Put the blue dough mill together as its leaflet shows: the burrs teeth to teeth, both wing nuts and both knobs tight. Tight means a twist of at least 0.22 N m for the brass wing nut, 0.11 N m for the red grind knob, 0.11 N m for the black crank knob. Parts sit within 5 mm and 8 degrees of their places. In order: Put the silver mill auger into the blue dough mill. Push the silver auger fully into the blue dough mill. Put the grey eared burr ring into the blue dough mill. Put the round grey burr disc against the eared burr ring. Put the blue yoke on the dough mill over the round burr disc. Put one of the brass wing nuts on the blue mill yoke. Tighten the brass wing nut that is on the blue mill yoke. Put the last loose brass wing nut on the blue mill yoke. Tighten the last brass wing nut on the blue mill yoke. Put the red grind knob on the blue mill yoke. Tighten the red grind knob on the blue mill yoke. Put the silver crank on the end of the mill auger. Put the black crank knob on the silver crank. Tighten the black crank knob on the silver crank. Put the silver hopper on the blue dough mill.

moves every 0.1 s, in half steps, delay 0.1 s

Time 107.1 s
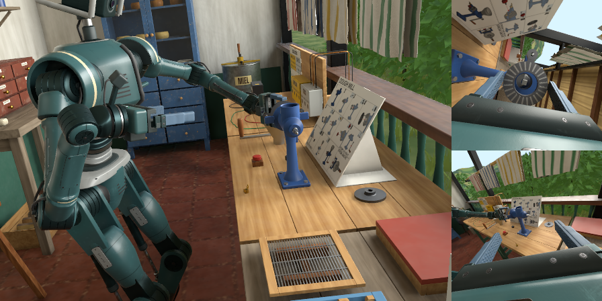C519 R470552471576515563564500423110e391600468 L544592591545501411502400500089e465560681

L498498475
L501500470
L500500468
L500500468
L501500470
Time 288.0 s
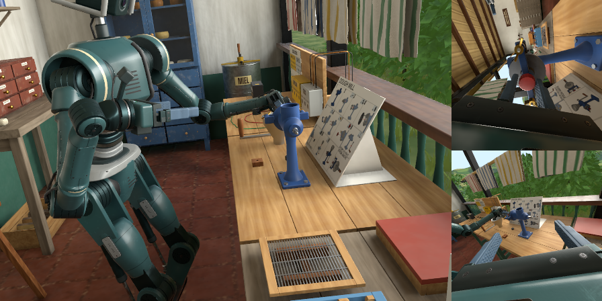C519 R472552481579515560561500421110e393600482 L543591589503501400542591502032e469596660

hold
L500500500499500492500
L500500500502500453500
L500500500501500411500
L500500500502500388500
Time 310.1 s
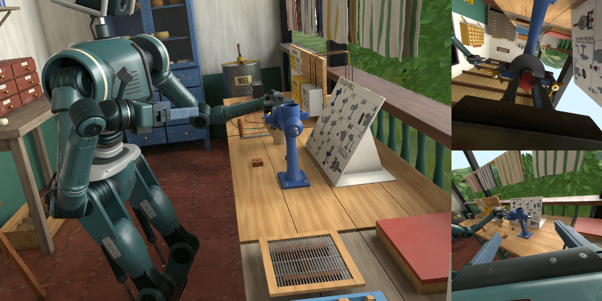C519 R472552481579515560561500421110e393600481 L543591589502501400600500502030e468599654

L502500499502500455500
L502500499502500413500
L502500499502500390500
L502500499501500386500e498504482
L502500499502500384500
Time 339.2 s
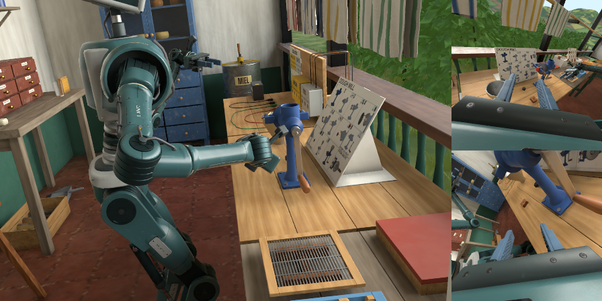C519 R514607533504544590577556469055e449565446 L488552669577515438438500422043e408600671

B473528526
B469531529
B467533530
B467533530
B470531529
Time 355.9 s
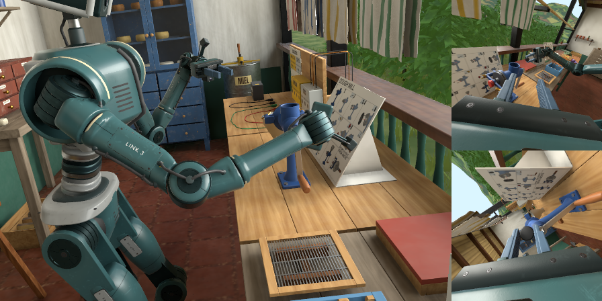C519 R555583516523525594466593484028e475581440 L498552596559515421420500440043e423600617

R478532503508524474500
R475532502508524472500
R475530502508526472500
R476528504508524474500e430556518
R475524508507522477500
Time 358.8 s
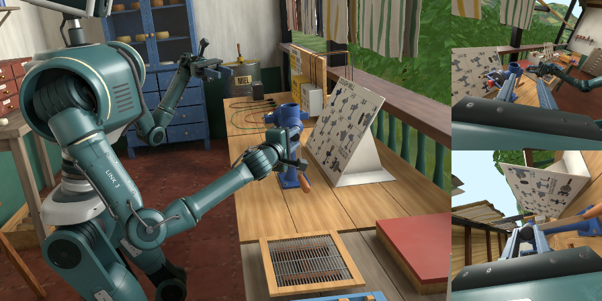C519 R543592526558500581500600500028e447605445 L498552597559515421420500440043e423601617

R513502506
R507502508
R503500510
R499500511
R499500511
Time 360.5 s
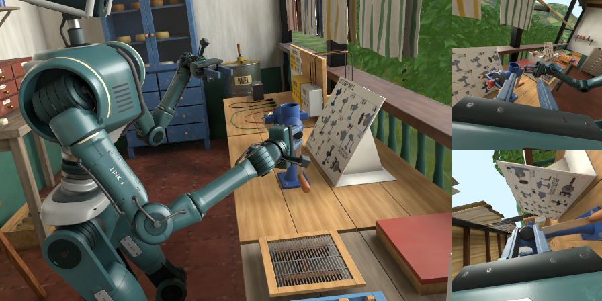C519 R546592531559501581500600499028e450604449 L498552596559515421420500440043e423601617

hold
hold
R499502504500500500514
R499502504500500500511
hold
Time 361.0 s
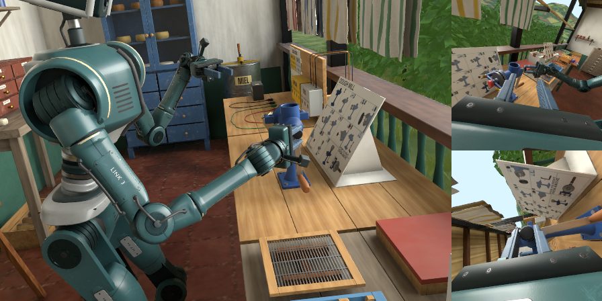C519 R546592532559501581500600500037e450604450 L498552596559515421420500440043e423601617

hold
R500500500498498501500
R501502502498492501500
R501502502500484500500
R501502502500476500500
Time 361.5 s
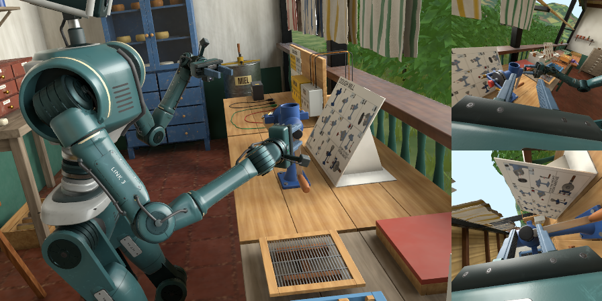C519 R546592532556501583499600499039e452603449 L498552597559515421420500440043e423601617

R499500504500470500500
R497498505500466500500
R497500505500464500500
R499500503498462501500
R497500503498462501500
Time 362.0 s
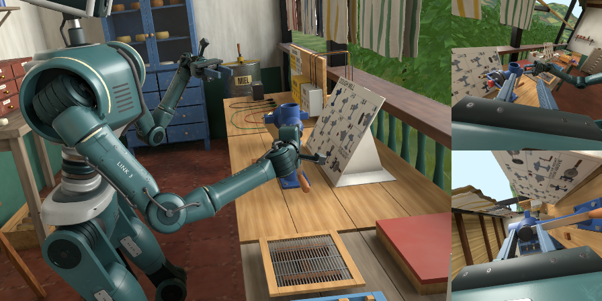C519 R545592533534501594500600499039e459599451 L498552597559515421420500440043e423601617

R497500503500464500500
R497502503500466500500
R499500503500472500500
R498500501498480492500
R498500501498488454500
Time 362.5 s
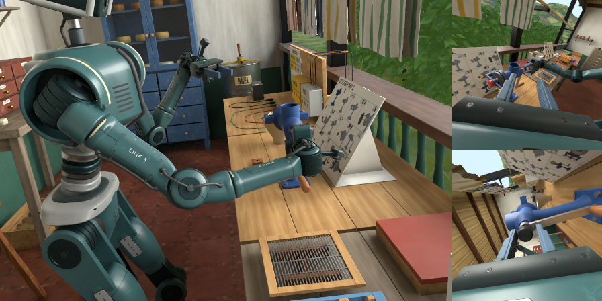C519 R545592534502500600500600500039e473587456 L498552597560515421420500440043e423601617

R499500498499496412500
R500500500501500391500
R500502500501500386500
R500500500501498384500
R500500500501500384500
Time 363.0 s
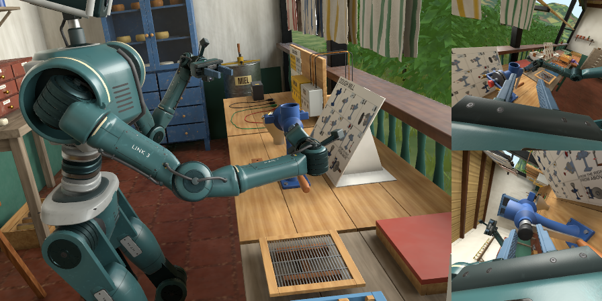C519 R544592534498501600565576500039e474586458 L498552596559515421420500440043e423601617

R500500500501500384500
R500500500501500386500
R500500500501498384500
R500500500501498384500
R502500499503498386500
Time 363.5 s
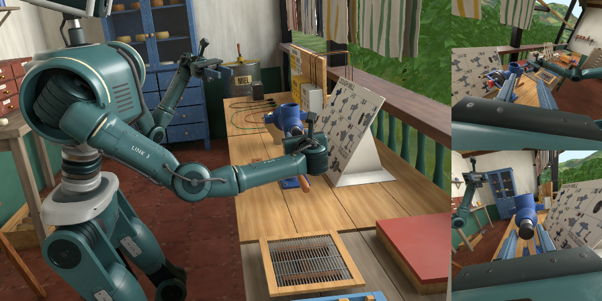C519 R544592534498501600598483502039e473587459 L498552597559515421420500440043e423601617

R502500499503500386500e498502513
R500500500501500386500
R498500501501500392500
R500500500501500430500
R500500500500500473500
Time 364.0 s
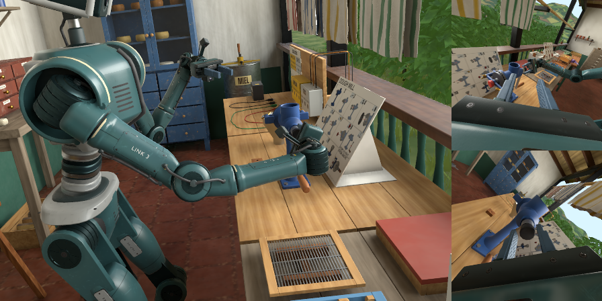C519 R544592534498501600538408501039e473587461 L498552597559515421420500440043e423600617

R500500500
R500502500500500500478
hold
hold
hold
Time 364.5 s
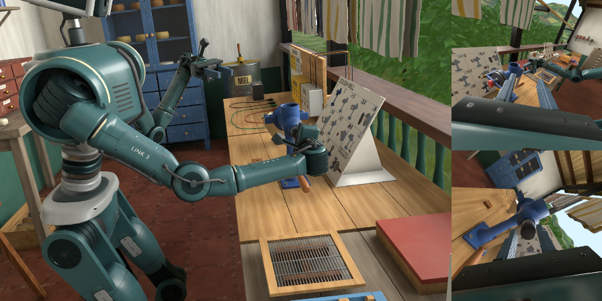C519 R544592534498501600526404501039e473587461 L498552597559515421420500440043e423600617

hold
hold
hold
hold
R500504500498500507500
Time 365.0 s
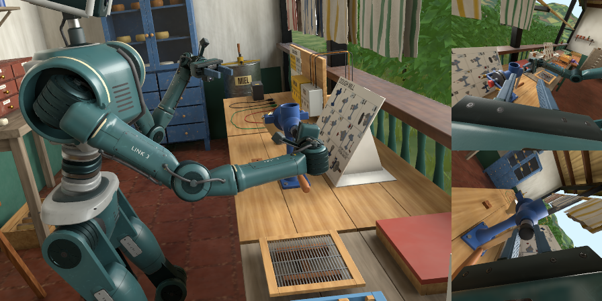C519 R544592534498500600526403501029e473587461 L498552597559515421420500440043e423600617

R500504500498500547500
R500504500497500589500
R500504500498500612500
R500504500498500618500
R500504500498500618500e500500500
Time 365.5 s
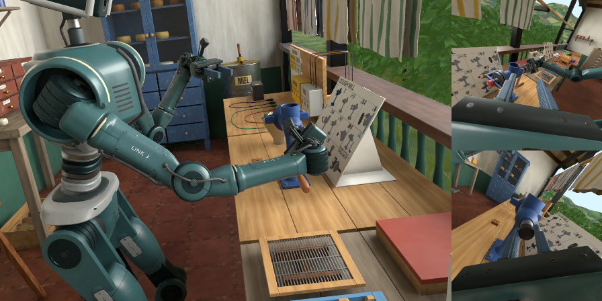C519 R544592534499501600577436502029e473587460 L498552596559515421420500440043e423600617

R500504500498500618500
R500502500500500618500
R500502500500500618500
R502502499498500618500
R502502499498500618500
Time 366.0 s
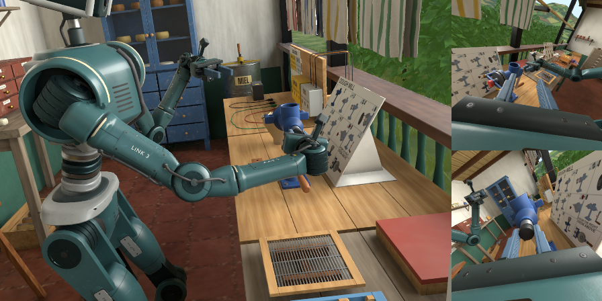C519 R544592534498501600594535501029e473587459 L498552596559515421420500440043e423600617

R502504499498500618500
R502504499498500618500
R502504499498500618500
R504504499498500618500e500496500
R504506499498502618500
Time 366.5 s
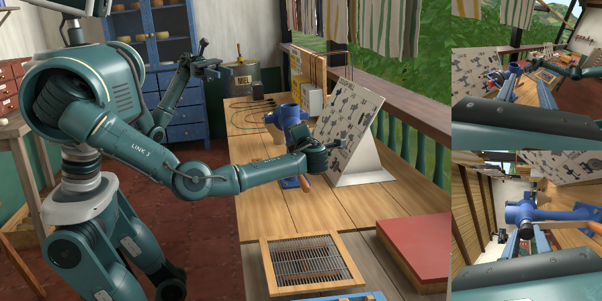C519 R544591534498501600506600499029e474585457 L498552596559515421420500440043e423600617

R504506499500502618500
R504506499498502618500
R504508499498502618500
R502508499498502618500
R502508499498502618500
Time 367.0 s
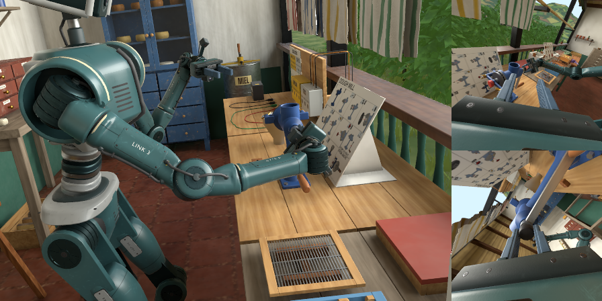C519 R544591534498501600423564498029e475585455 L498552596559515421420500440043e423600617

R502508499498502618500
R502508499498500618500
R502510499496500619500
R500510500496500619500e501498496
R500510500496500619500
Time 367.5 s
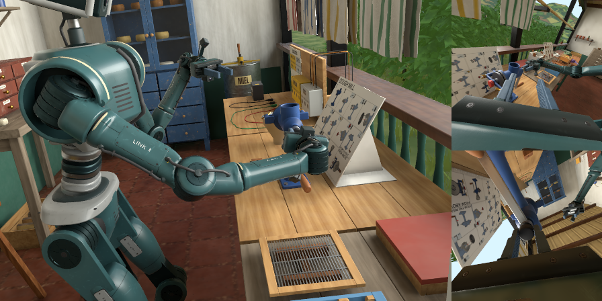C519 R544591534498500600410457499029e476583453 L498552596559515421420500440043e423600617

R497510499496500619500
R497508499498500618500
R497508499498498612500
R497508499498498572500
R497508499499498530500
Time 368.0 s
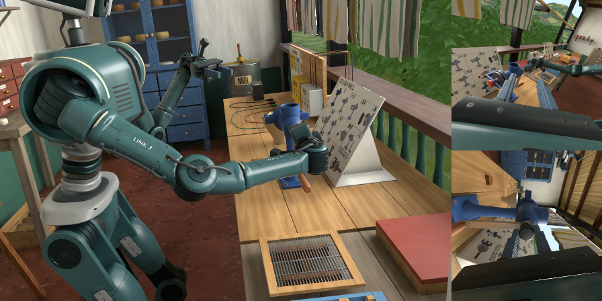C519 R545591534499501600478403501029e477581451 L498552597559515421420500440043e423600617

hold
hold
R497506499500498500515
R497506499500498500510
hold
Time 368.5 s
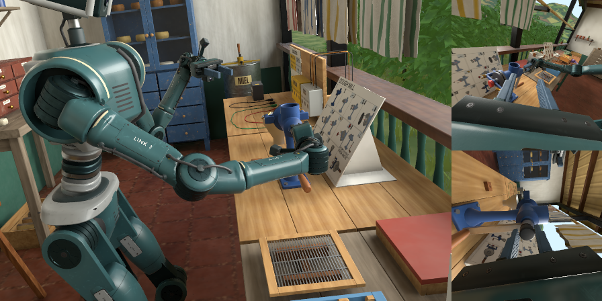C519 R544592534498501600483401501036e477581451 L498552597559515421420500440043e423600617

hold
R500498500501500491500
R500500500502500453500
R500502500501500411500
R500500500500500389500
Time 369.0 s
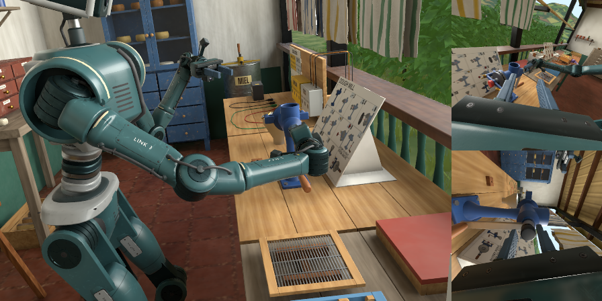C519 R544592534498501600463407500039e477581451 L498552596559515421420500440043e423600617

R500500500502500384500
R500500500502500382500
R500502500501500384500
R500498500501500384500e494510514
R500500500501498384500
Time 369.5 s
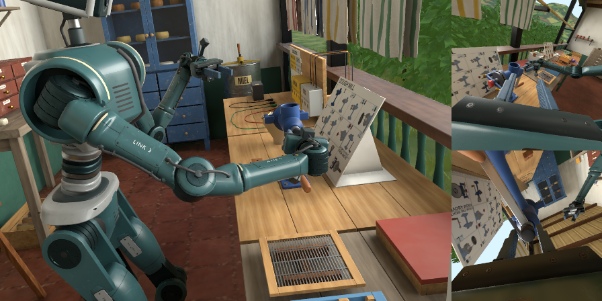C519 R544592534498501600400495498039e475584454 L498552596559515421420500440043e423600617

R501500502502500382500
R500500500502500382500
R500500500502500384500
R500500500501500384500
R500502500501500384500
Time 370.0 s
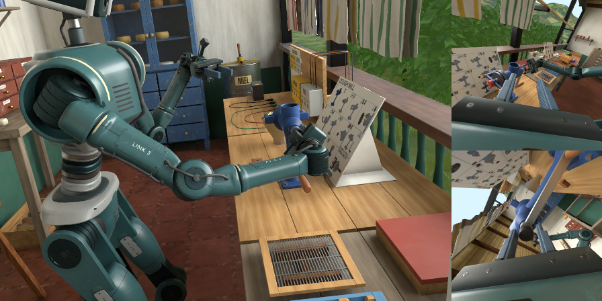C519 R544592534498501600438578498039e475585456 L498552596559515421420500440043e423600617

R500500500500500382500
R500500500502498382500
R500500500502498384500
R502500499502500384500
R500500500501500384500
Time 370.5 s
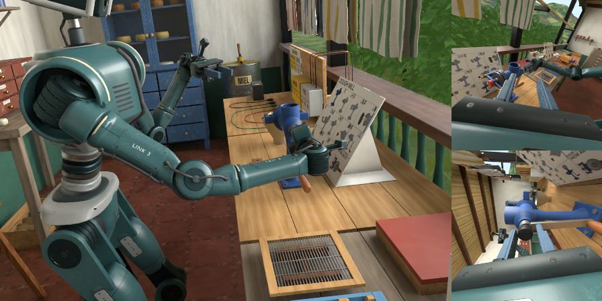C519 R544592534498501600536593500039e474585457 L498552597559515421420500440043e423600617

R500500500501500384500
R500500500502500384500
R500500500502500382500
R500500500502500382500e498504513
R500500500500498382500
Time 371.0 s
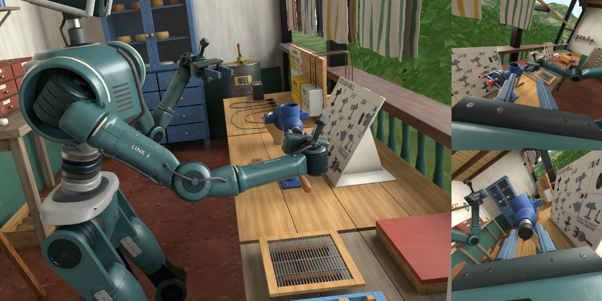C519 R544592534499501600599515501039e473586458 L498552597559515421420500440043e423600617

R500500500501498384500
R500500500501500384500
R500500500502500384500
R500500500502500382500
R500500500501498391500
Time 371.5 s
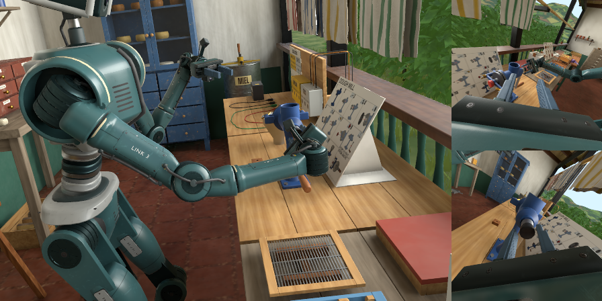C519 R544592534498501600555416501039e473587461 L498552596559515421420500440043e423600617

R500500500501500430500
R500500500500500473500
hold
R500500500500500500479
hold
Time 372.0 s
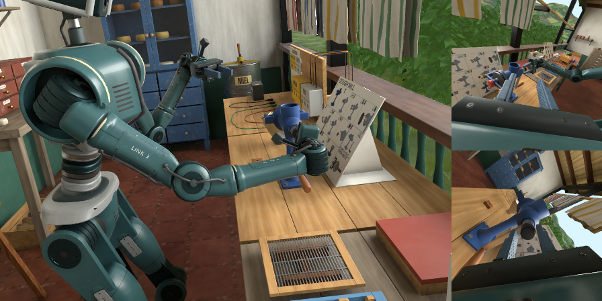C519 R544592534498501600526404502039e473587461 L498552597559515421420500440043e423600617

hold
hold
R500506500499500509500 L501502497500500500460
R500506500498500547500 L506516486499496503460
R500504500497500589500 L510532472496492506460
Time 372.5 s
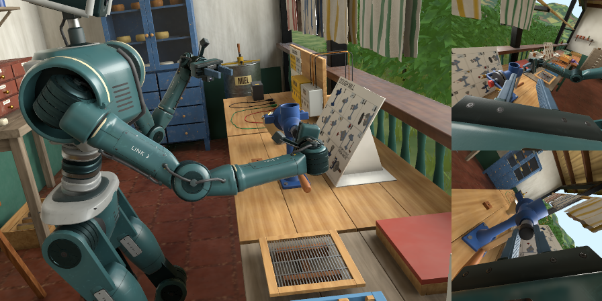C519 R544592534498500600531405501028e473587461 L498552596560515421420500440037e423600617

R500504500498500612500e500502500 L517552455492486509468
R500504500498500618500 L521566443491482511500
R500504500499500620500 L525576433492480513500
R500504500498500618500 L524580431492480513500
R500504500498500618500 L526582431490480514500e455526407
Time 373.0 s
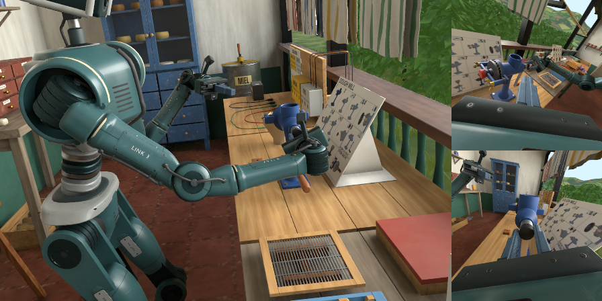C519 R544592534498501600596473502028e473587460 L503568582569515429430489429000e415608603

R500504500498500618500 L526582431490480514500e458520402
R502504499498500618500 L526582431492480513500e461514405
R502504499498500618500 L529582432493482511500e465508410
R502504499499500620500 L535578434498484507500e480504418
R502504499499500620500 L547574437506486504500e492500450
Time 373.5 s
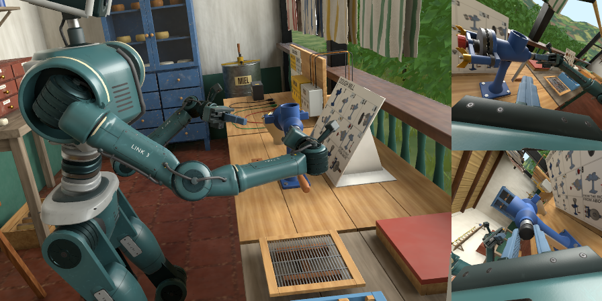C519 R544592534498501600564577501028e474586458 L511591563579518442446476419000e404613575

R502504499498500618500 L559570441515490500500e509502482
R502504499498500618500 L567568447522494495500
R502506499498500618500 L570564450525498492500e537504498
R502506499499502620500 L567558453525498492500e542502507
R502506499499502620500 L556548465521498493500e537502505
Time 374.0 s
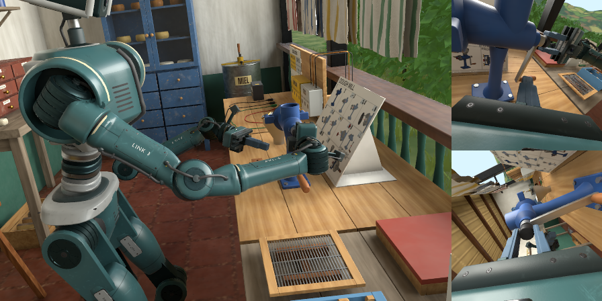C519 R544591534498501600476597499028e474585456 L526606550583523449450491414000e408613572

R502506499498502618500 L542534474515498495500e530500495
R502508499498502618500e501498497 L523518486
R502508499498500618500e502498499
R502508499497500621500e503498495 L503502501
R502508499497500621500e502496493
